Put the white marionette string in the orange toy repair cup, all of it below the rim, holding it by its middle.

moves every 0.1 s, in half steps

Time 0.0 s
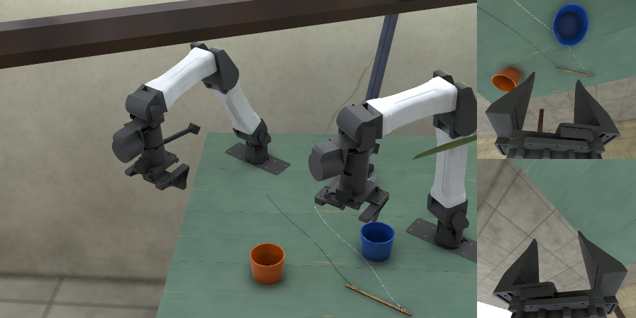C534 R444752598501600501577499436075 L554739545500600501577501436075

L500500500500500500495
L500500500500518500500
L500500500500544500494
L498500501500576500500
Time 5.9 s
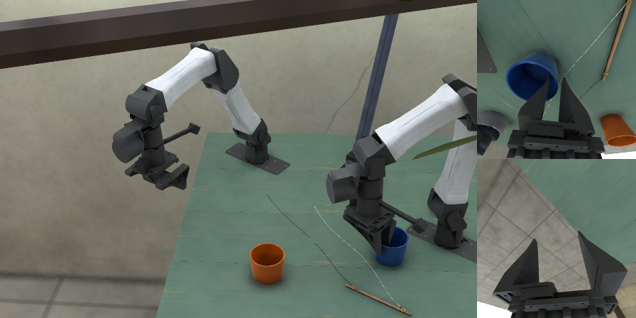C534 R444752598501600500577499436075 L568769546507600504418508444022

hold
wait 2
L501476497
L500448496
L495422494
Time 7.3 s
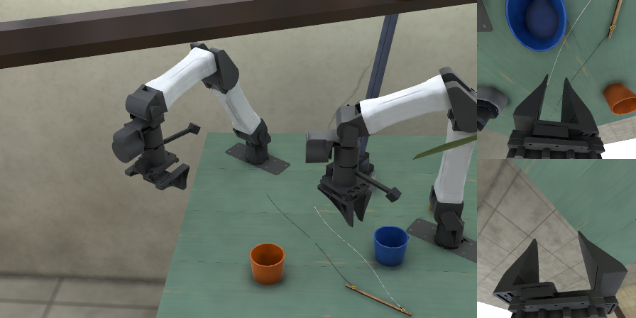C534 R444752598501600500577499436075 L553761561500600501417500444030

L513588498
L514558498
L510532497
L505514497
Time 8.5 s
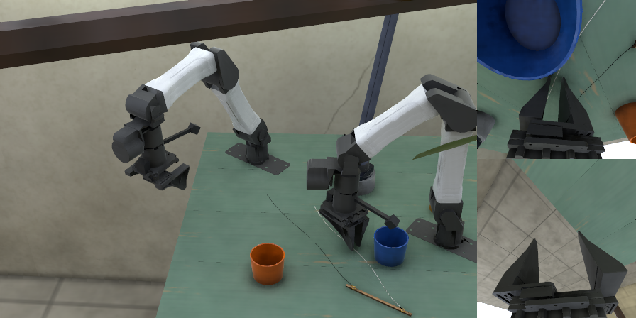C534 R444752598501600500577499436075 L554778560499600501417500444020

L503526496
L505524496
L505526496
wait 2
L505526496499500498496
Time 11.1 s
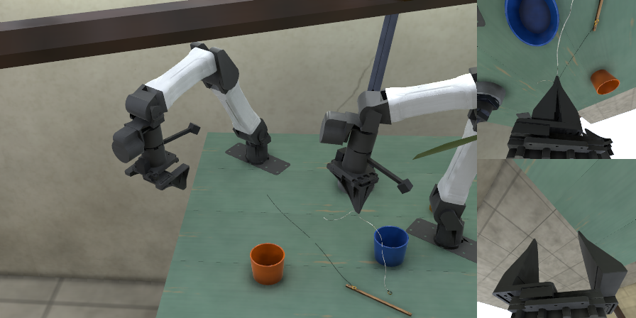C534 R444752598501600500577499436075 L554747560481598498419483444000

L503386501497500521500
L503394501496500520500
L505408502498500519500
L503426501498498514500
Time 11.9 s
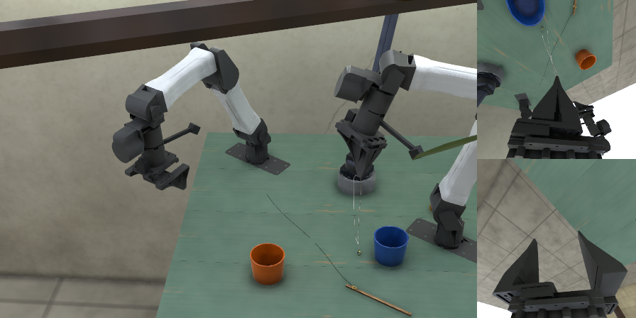C534 R444752598501600500577499436075 L554724560466594496422470445000

L503478501
hold
hold
hold
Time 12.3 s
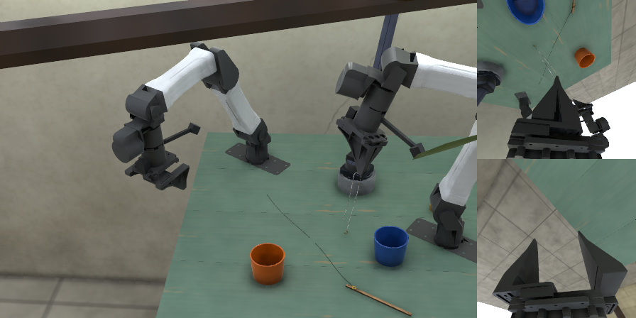C534 R444752598501600500577499436075 L554723560465594496423469445000

hold
hold
hold
hold
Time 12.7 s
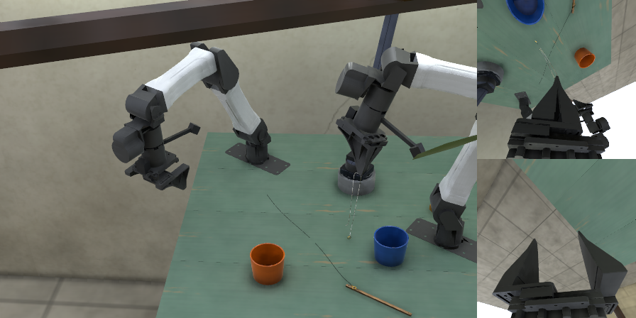C534 R444752598501600500577499436075 L554723560465594496423469445000

hold
hold
hold
hold
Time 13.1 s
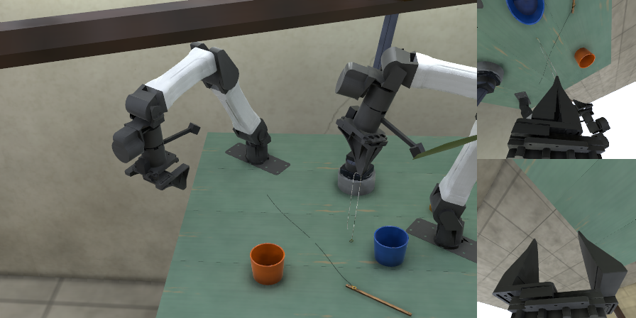C534 R444752598501600500577499436075 L554723560465594496423469445000

hold
hold
hold
hold
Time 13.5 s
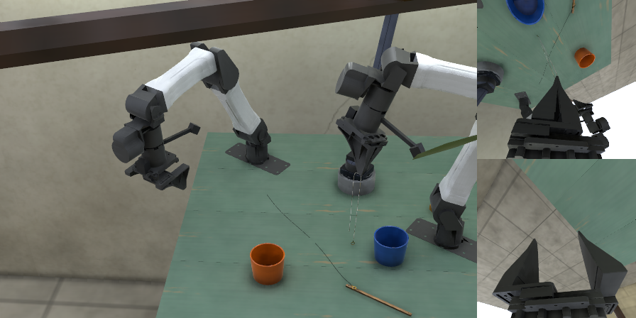C534 R444752598501600500577499436075 L554723560465594496423469445000

hold
hold
hold
hold
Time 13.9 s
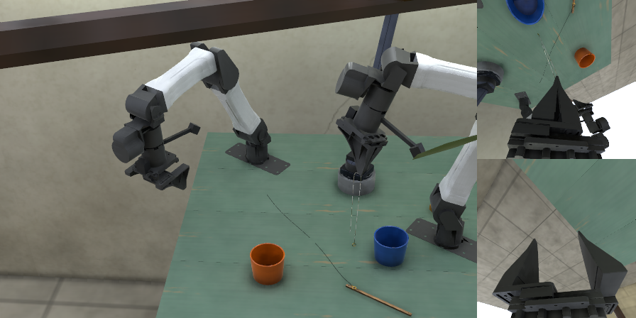C534 R444752598501600500577499436075 L554723560465594496423469445000

hold
hold
hold
hold
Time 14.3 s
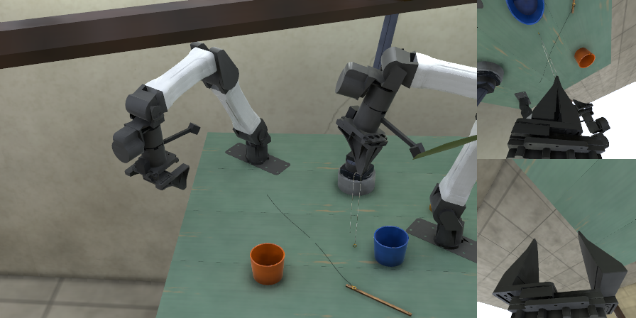C534 R444752598501600500577499436075 L554723560465594496423469445000

hold
hold
hold
hold
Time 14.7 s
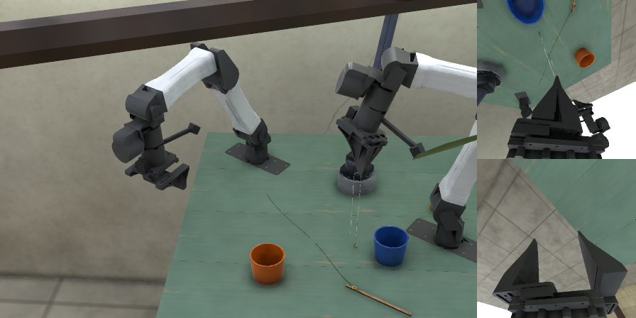C534 R444752598501600500577499436075 L554723560465594496423469445000

hold
hold
hold
hold
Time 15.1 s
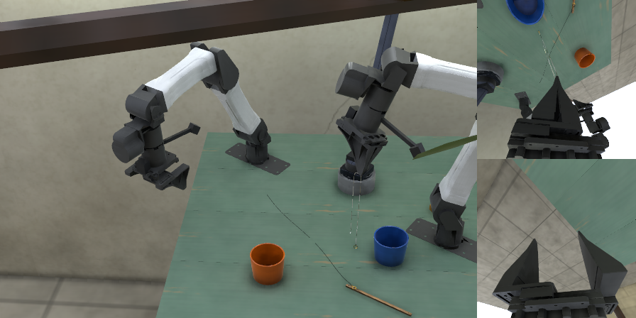C534 R444752598501600500577499436075 L554723560465594496423469445000

hold
hold
hold
hold
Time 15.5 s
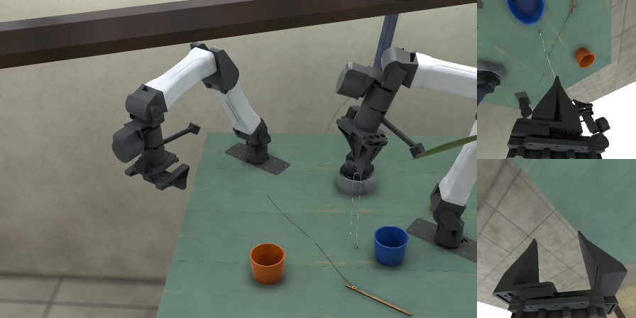C534 R444752598501600500577499436075 L554723560465594496423469445000

hold
hold
hold
hold
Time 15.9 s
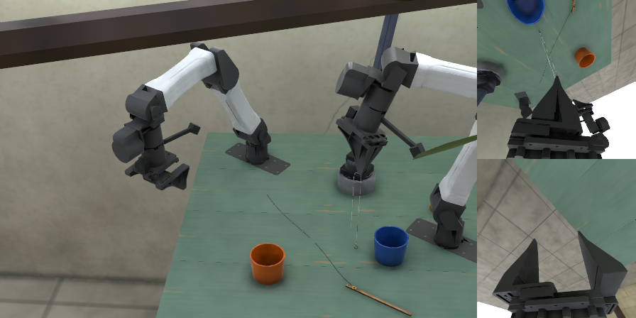C534 R444752598501600500577499436075 L554723560465594496423469445000

hold
hold
hold
hold
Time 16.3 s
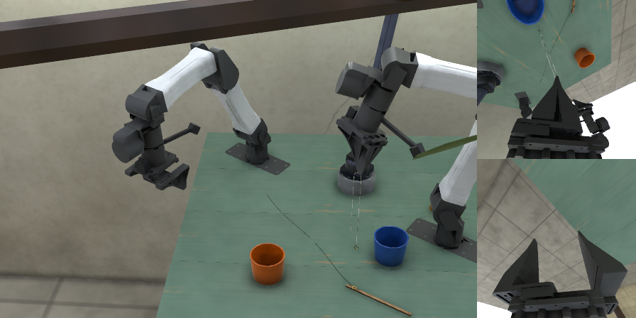C534 R444752598501600500577499436075 L554723560465594496423469445000

hold
hold
hold
hold
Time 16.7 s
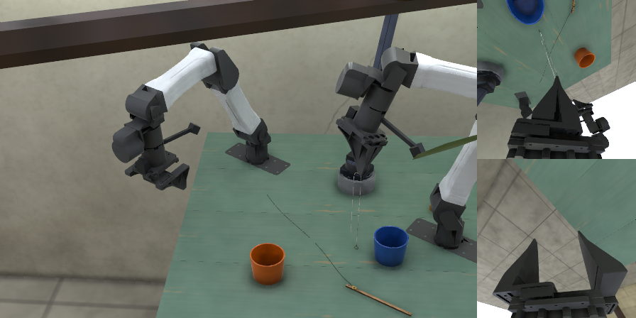C534 R444752598501600500577499436075 L554723560465594496423469445000

hold
hold
hold
hold
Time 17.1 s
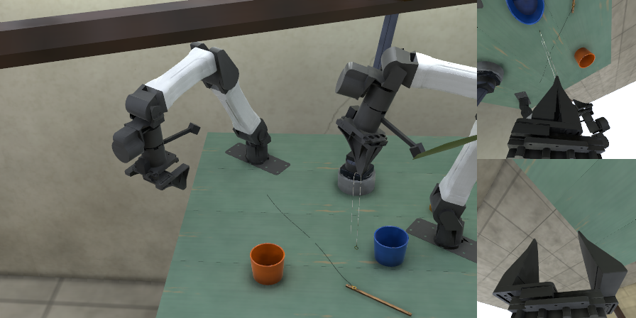C534 R444752598501600500577499436075 L554723560465594496423469445000

hold
hold
hold
hold
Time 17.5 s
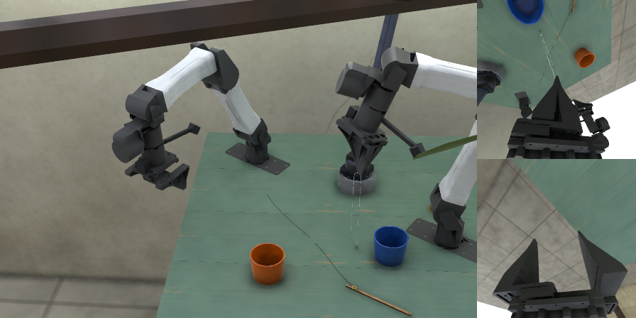C534 R444752598501600500577499436075 L554723560465594496423469445000

hold
hold
hold
hold
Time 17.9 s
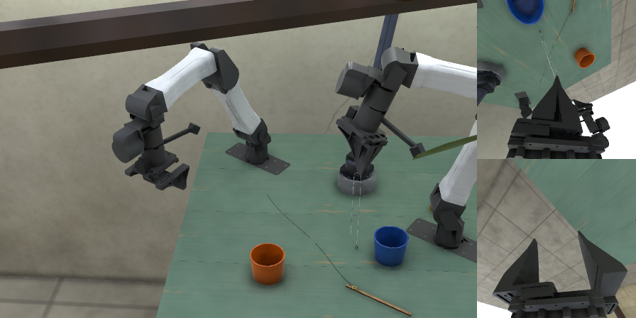C534 R444752598501600500577499436075 L554723560465594496423469445000

hold
hold
hold
hold
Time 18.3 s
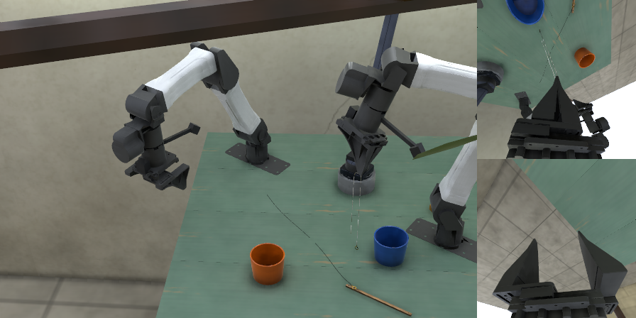C534 R444752598501600500577499436075 L554723560465594496423469445000

hold
hold
hold
hold
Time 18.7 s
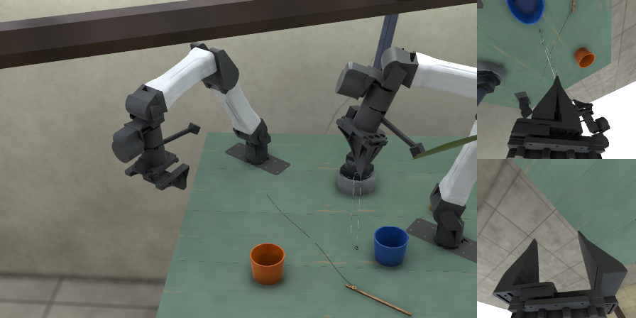C534 R444752598501600500577499436075 L554723560465594496423469445000

hold
hold
hold
hold
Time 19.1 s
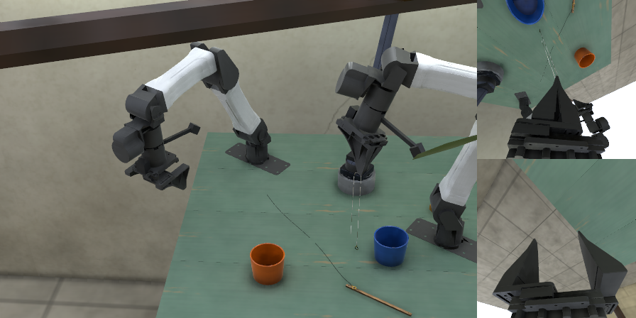C534 R444752598501600500577499436075 L554723560465594496423469445000

hold
hold
hold
hold
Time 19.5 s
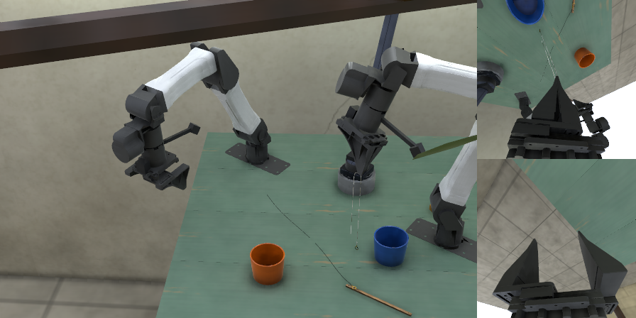C534 R444752598501600500577499436075 L554723560465594496423469445000

hold
L493474495500492509500
L482452491502486517500
L464430486502480523500
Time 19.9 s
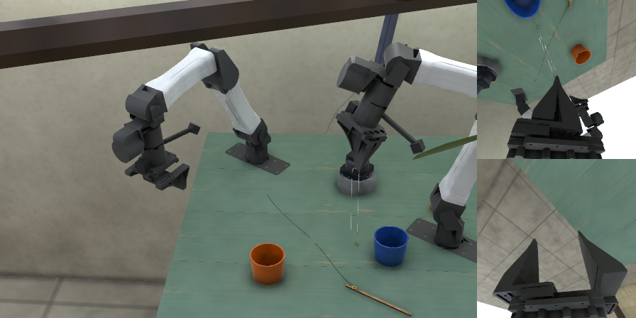C534 R444752598501600500577499436075 L552718560459591495427465442000

L450424480504476527500
L432428470504472527500
L418436464503474525500
L399450460502478523500
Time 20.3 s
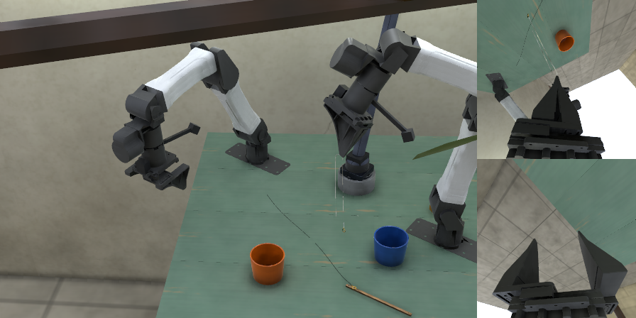C534 R444752598501600500577499436075 L541707555448585491442457431000

L385466455501482520500
L375480452502484517500
L372490451501488515500
L381496455502490513500
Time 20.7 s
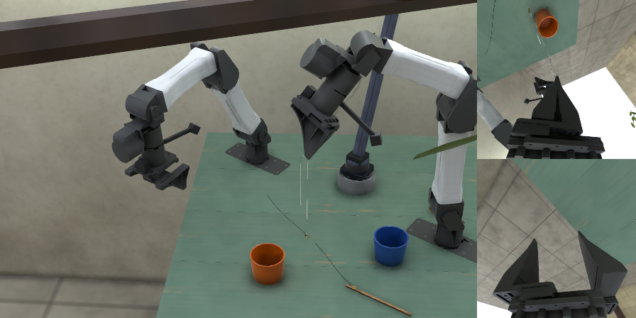C534 R444752598501600500577499436075 L521704548441580487452453426000

L392498459501492511500
L408498465
L418498468502496508500
L437500475
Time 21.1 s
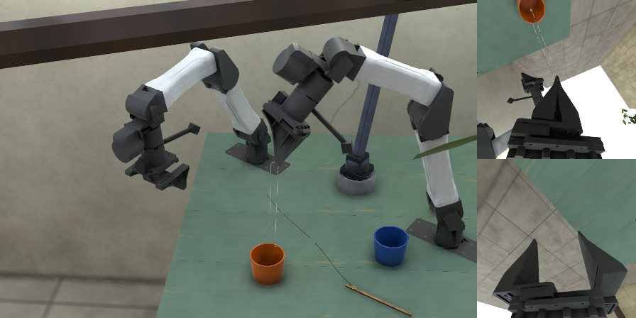C534 R444752598501600500577499436075 L506703543438577485457451424000

L456502481500498504500
L472504489
hold
hold
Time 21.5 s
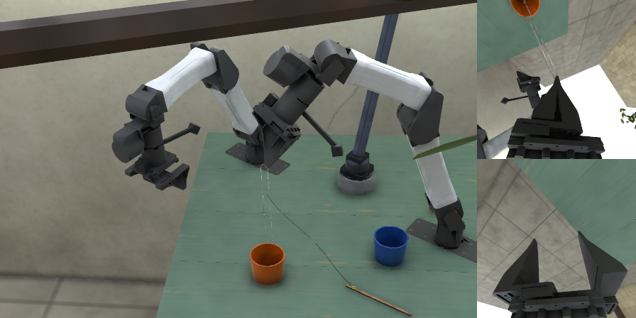C534 R444752598501600500577499436075 L502703541437576485458450424000

hold
hold
hold
hold
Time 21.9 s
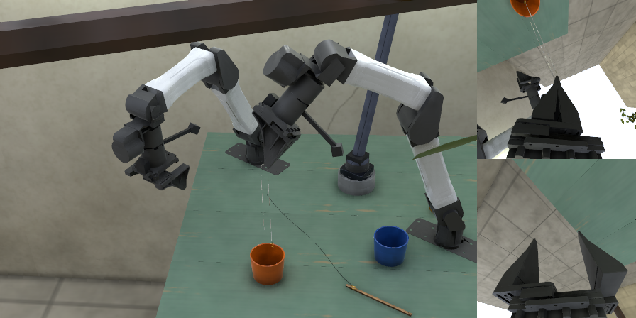C534 R444752598501600500577499436075 L502703541437576485458450424000

hold
hold
hold
hold
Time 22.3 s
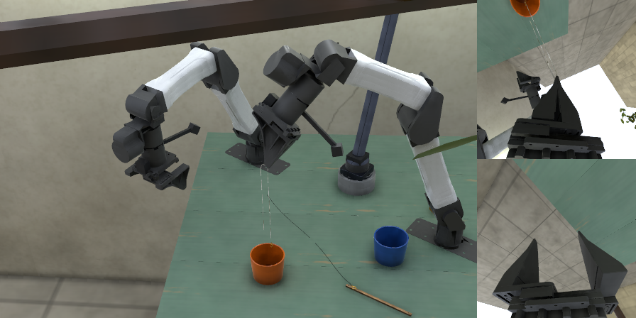C534 R444752598501600500577499436075 L502703541437576485458450424000

hold
hold
hold
hold
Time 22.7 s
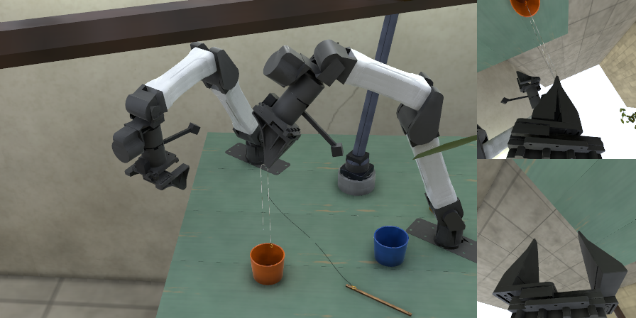C534 R444752598501600500577499436075 L502703541437576485458450424000

hold
hold
hold
hold
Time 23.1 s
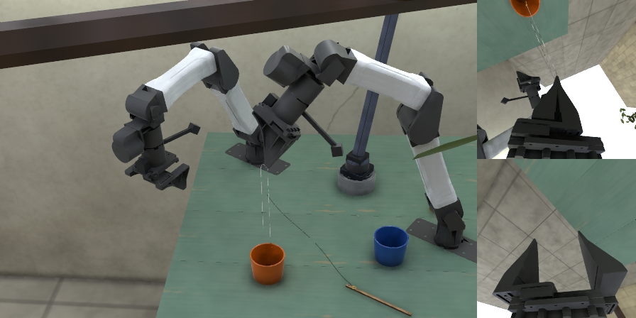C534 R444752598501600500577499436075 L502703541437576485458450424000

hold
hold
hold
hold
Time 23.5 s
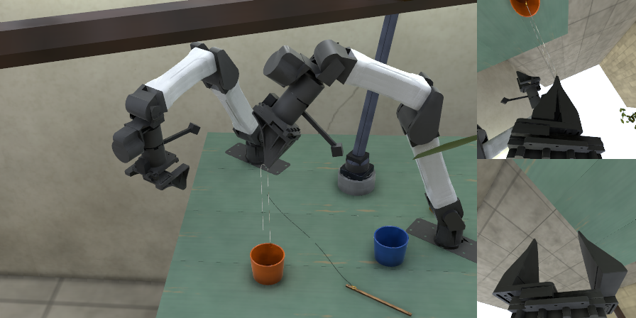C534 R444752598501600500577499436075 L502703541437576485458450424000

hold
hold
hold
hold
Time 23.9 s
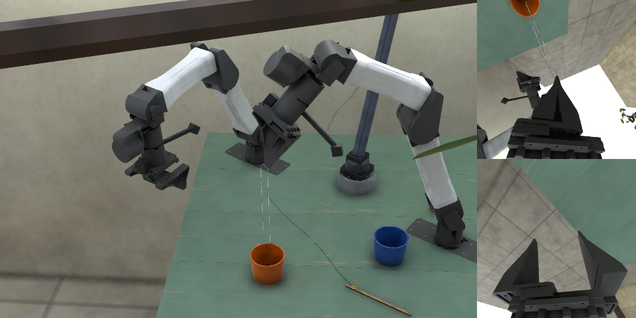C534 R444752598501600500577499436075 L502703541437576485458450424000

hold
hold
hold
hold
hold
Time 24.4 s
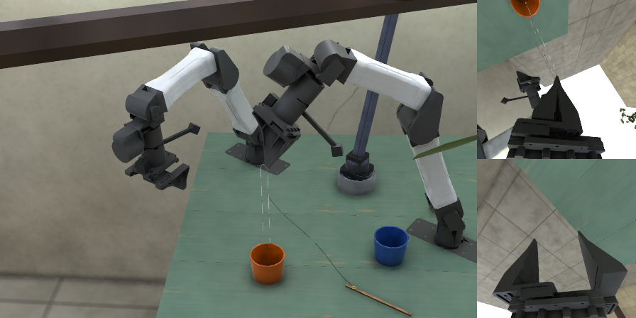C534 R444752598501600500577499436075 L502703541437576485458450424000

hold
hold
hold
hold
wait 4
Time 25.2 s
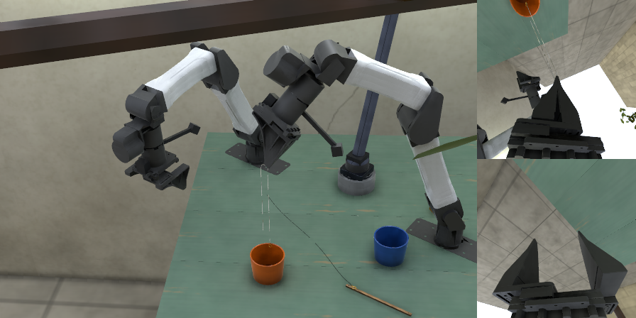C534 R444752598501600500577499436075 L502703541437576485458450424000

hold
hold
hold
hold
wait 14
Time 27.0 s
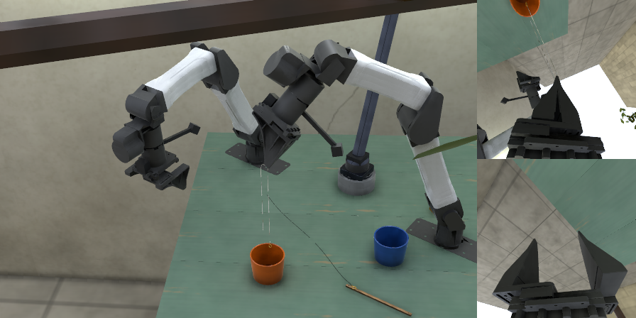C534 R444752598501600500577499436075 L502703541437576485458450424000

hold
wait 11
L492522488503500496500
L490546485507500492500
L489576486511498486500
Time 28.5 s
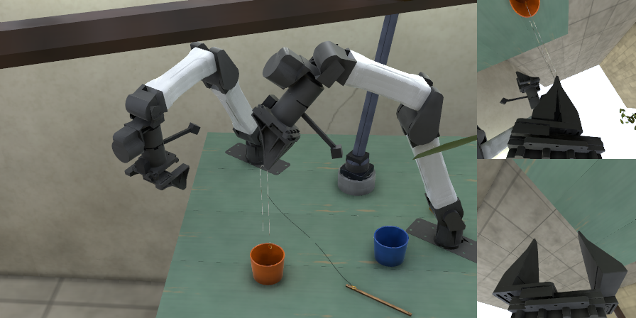C534 R444752598501600500577499436075 L502705540438577486458452423000

L494600492514498482500
L496612497515498481500
L501616497517498481500
L504602498516498483500
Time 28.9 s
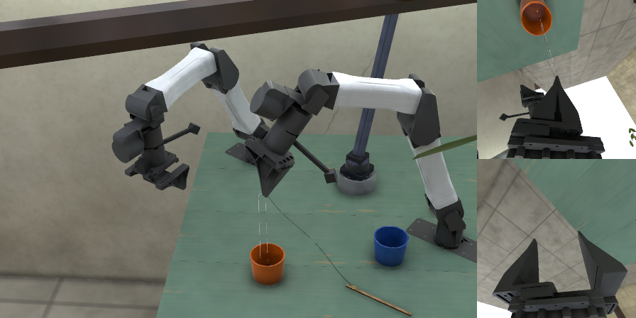C534 R444752598501600500577499436075 L501723540447585492453463420000

L504590498515496486500
L502586499514496487500
L502584499514496487500
L502584499513498485500
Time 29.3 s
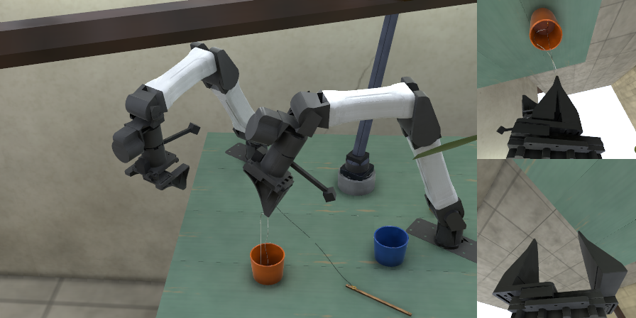C534 R444752598501600500577499436075 L501736540453588498452473417000

L502584499513498485500
L502582499513498485500
L502580499514496487500
L502578499512496488500
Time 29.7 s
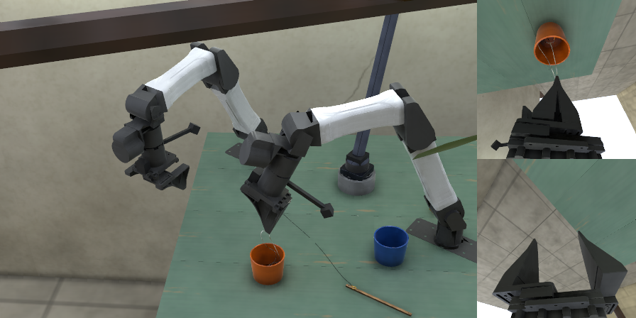C534 R444752598501600500577499436075 L502748540460592504451482415000

L502578499512496488500
L502578499512498488500
L504578498512498488500
L504578498512498488500
